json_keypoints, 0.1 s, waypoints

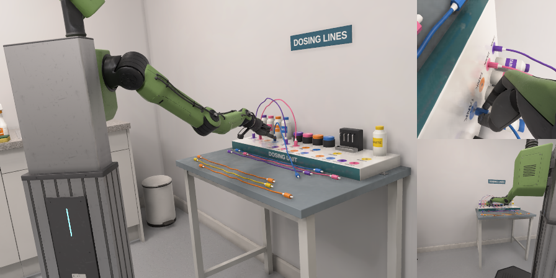R 626 -625 871, 12 -83 -54, 98 18 -5, 3, tips 16 34 124, 16 59 125, 7 45 62, -10 43 56. Base. Camera -1065 -602 1220, 97 17 -19, 15 -98 -9
{"arm": {"points": [610.9, -525.0, 935.4, 614.5, -627.0, 871.2, 637.1, -622.8, 870.0], "thumb": [15.6, 33.8, 124.2], "index": [15.7, 59.1, 125.4], "middle": [6.9, 44.7, 62.3], "ring": [-10.1, 43.1, 55.5]}, "base": [0.0, 0.0, 0.000]}

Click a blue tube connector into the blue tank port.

{"arm": {"points": [610.7, -526.2, 941.1, 613.7, -628.2, 876.8, 637.1, -623.9, 875.5], "thumb": [15.7, 33.7, 123.9], "index": [15.9, 59.3, 125.2], "middle": [6.8, 44.7, 63.2], "ring": [-10.1, 42.6, 56.1]}, "base": [-0.1, 0.0, 0.001]}
